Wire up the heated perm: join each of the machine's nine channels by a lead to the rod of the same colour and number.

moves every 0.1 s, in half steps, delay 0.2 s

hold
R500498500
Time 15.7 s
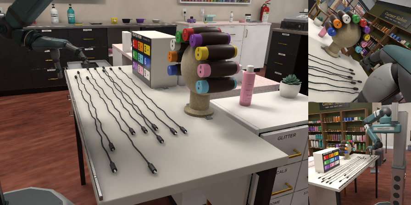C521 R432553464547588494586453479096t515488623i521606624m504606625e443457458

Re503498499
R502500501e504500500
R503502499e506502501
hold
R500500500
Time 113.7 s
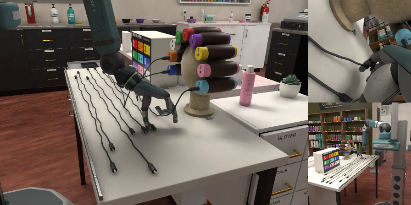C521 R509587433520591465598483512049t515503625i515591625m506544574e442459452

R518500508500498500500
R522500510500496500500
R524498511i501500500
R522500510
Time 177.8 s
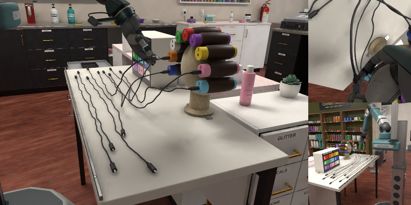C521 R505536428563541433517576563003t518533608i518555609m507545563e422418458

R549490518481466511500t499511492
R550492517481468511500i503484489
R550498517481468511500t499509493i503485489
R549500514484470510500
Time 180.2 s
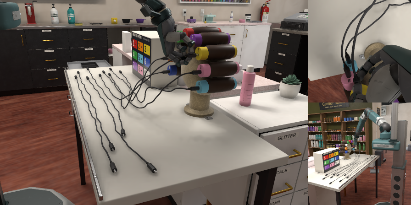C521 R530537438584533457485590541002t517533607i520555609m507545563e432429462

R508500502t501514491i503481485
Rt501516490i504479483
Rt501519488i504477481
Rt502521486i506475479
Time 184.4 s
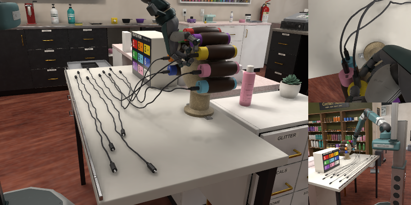C521 R533537440584536459480590540012t518528606i517566608m507544571e433431463

R482484514
R471476515500498500500
R453462507500500500500m500500501
R435450496500504500500
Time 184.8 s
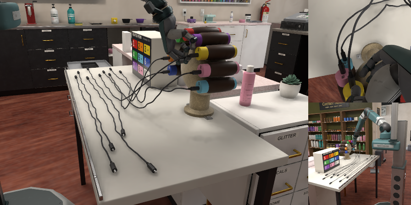C521 R530534442584536460480590540011t518528606i517565608m506543574e431426464

R428450484505512498500
R429456478511522494500t500498500i500502500
R442472477516530494500
R455482479519532491500
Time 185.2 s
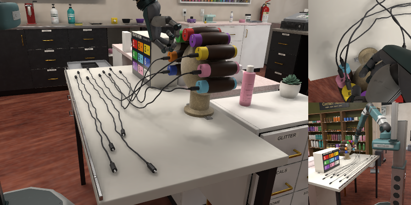C521 R516524440582536455485589544011t518528606i517565608m506543574e420414464

R460490481519534491500
R462490482520534490500
R462490482520532490500
R462490482519532491500
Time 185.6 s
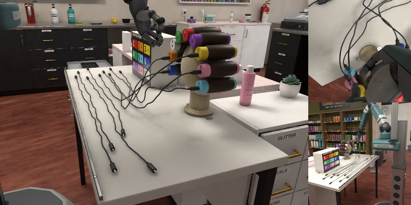C521 R506522436572538442503582557013t518527606i517567608m506543574e414409463

R464494483519532491500
R464498483520534490500
R466506482520532490500
R470512484520532490500
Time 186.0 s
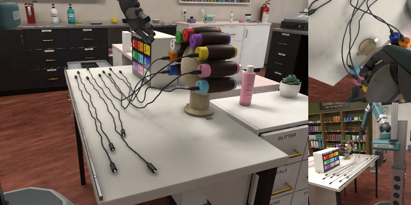C521 R498521432560543432523572566013t518527606i517567608m506543574e410406463

R475518484521532488500
R475524484521532488500
R476530485521532488500
R476532485523532489500
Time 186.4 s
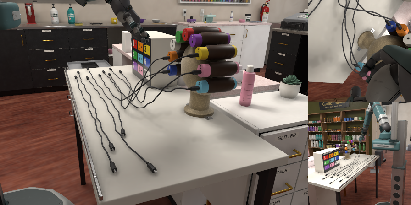C521 R492524429548549427544559568013t518527606i517567608m506543574e409406461

R478534485523530489500
R478534485521530488500
R478534485521530488500
R479534484521530488500
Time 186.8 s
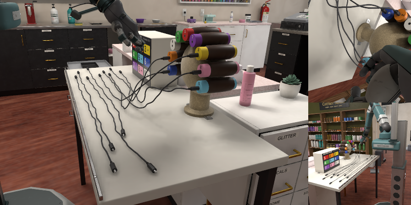C521 R487531426536557426563544564013t518527606i517567608m506543574e412409458

R479532484521530488500
R478534485522530486500
R478532485522530486500
R476534485522530486500
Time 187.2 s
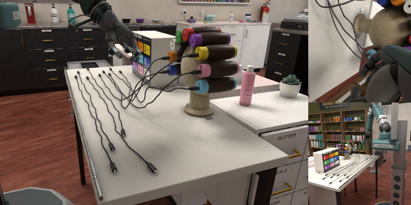C521 R482539423526565429579528554013t518527606i517567608m506543574e415412455

R476534485522530486500
R476534485522530486500
R481540484522528486500
R484552486520528485500
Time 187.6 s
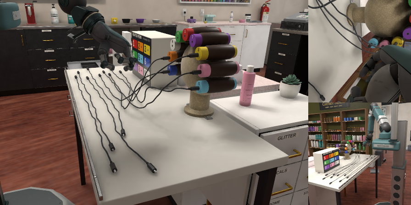C521 R477546420518574435592512539013t518527606i517567608m506543574e419417450

R492578489518524486500
R500598496514518489500
R510608502510508493500
R516604508
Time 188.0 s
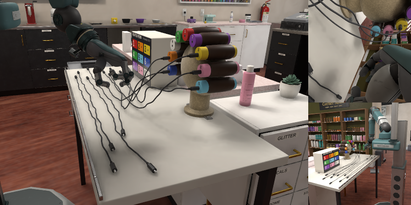C521 R475561418515580443597498523013t518527606i517567608m506543574e427430444

R515590509501498498500
R515574509
R513554506500498500500
R509538504500498500500
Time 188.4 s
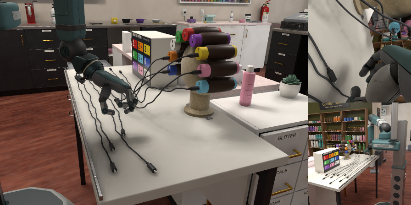C521 R479582420516581444597496523013t518527606i517567608m506543574e436448442

R505520504
R501508503
hold
hold
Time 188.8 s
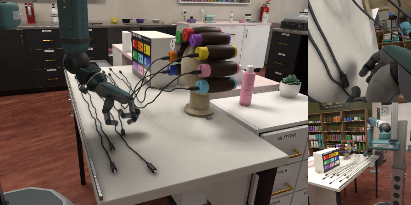C521 R479585420517581444597496524013t518527606i517567608m506543574e438453442

R502512501
R502524501
R502532501
R502534501
R502528501
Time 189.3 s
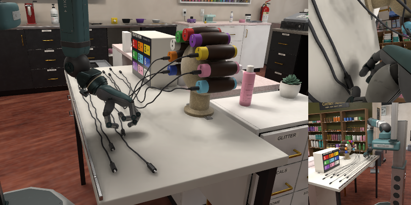C521 R480589420517581444597496524013t518527606i517567608m506543574e439457442

R499518502
R499508502
R500506500
Rt501504501i500495500
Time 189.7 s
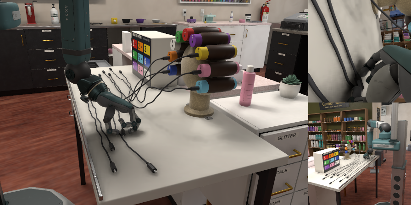C521 R480593420517581444597496524013t516527606i517567607m506543574e439461441

hold
hold
Ri501495500
Rt502502500
Rt502502500i501495500
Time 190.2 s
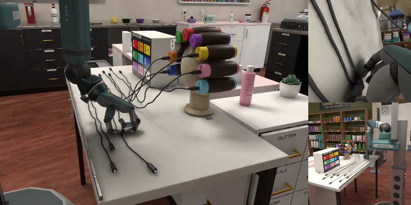C521 R480593420517581444597496524009t516530606i518564608m506543574e439461441

Rt501497500i500495500
hold
Ri501496501
Ri501496501
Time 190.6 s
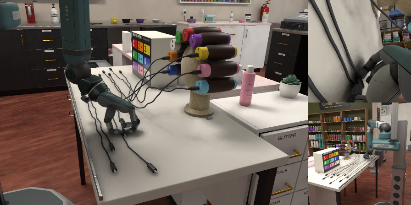C521 R480593420517581444597496524006t517530606i518559607m506543574e439461441

hold
Ri500495500
hold
Ri500495500
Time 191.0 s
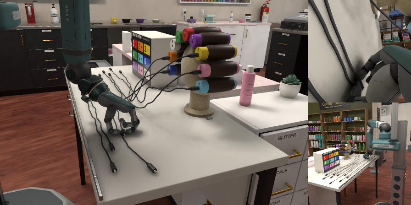C521 R481593420517581444597496524007t517528606i519557608m506543574e439461441

Ri500500501
Rt501509497i501492496m500500498
Rt502519492i503484489m500500497
Rt503525487i505479484m500500497
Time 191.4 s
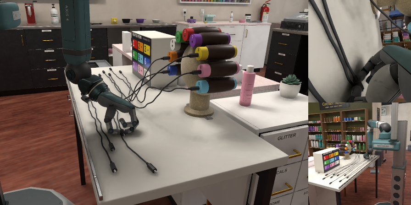C521 R480593420517581444597496524006t517528606i519555607m506543574e439461441

Rt503524487i505478484m500500497
R497500501m500500497
R497494501i505477483m500500497
R498484499t504522487i506476483m500500497
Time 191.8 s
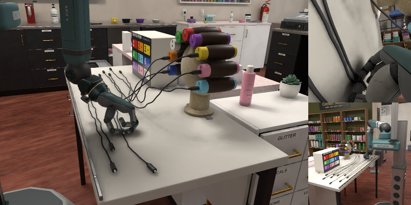C521 R480593420517581444597496524000t517534605i519555607m506543570e439461441

R498474499t504520487i505477483m500500497
R498466499t503517490i504480486m500500497
R500462500t503513493i504483489m500500497
R501466498t502509495i503486492m500500497
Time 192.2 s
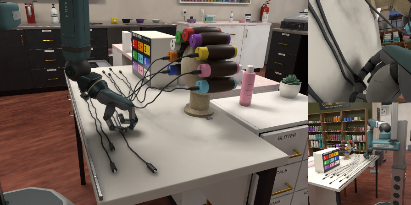C521 R480589420517581444597496524000t517535606i519555609m506543567e438456442

R500474500m500500497
R500486500i503486491m500501498
hold
hold
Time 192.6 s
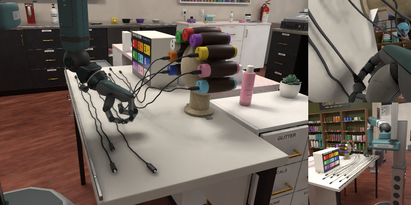C521 R480583420517581444597496524000t517534606i518555609m506544563e437451442

R498484499496496505500
R497468501491490509500
R494448504487484514500
R491434505485480517500
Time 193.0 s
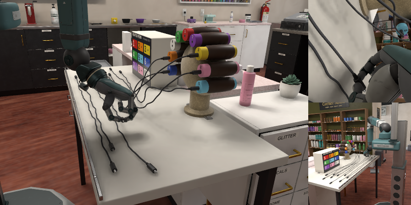C521 R480581420517581443597499526001t517534606i519555609m506544562e436447443

R489422504484478521500
R489418504483476523500t501511494i503485490m500501500
R489414504483474523500t502513492i504482488
R490412502483474523500t502516490i504480486
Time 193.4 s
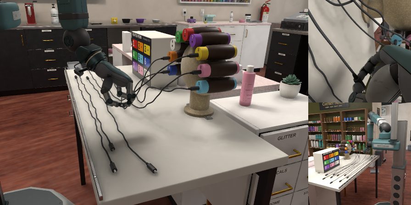C521 R478565421515576436590517541001t517534606i519555609m506545562e429431447

R488414501483472523500t503518489i505479484
R490416502483472523500t503520487i505477482
R498424504485472522500t504522485i506475479
R507434508486470520500
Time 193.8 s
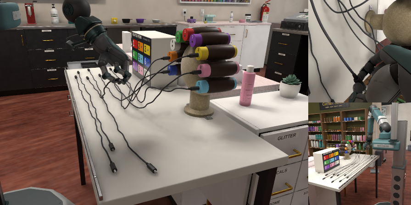C521 R476549422517570431578533553001t517534606i519555609m506545562e418415452

R516446512487468518500
R525458516487468518500t503521486i505477481
R535468521488468516500t503517489i505479484m500500499
R542476524488468516500t502513492i504483488m500501498
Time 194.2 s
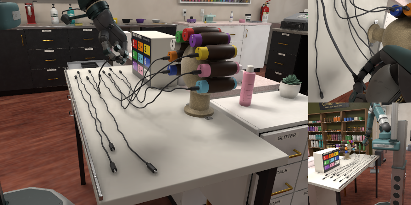C521 R479535424523566428557551565000t517535606i519555609m506545562e410408457

R551484528489466515500t502509495i503486491m500500499
R554490530489466515500t501510494i503485490
R555492533491466515500t502513492i504482488m500499501
R555492533491466515500t502516490i504480486
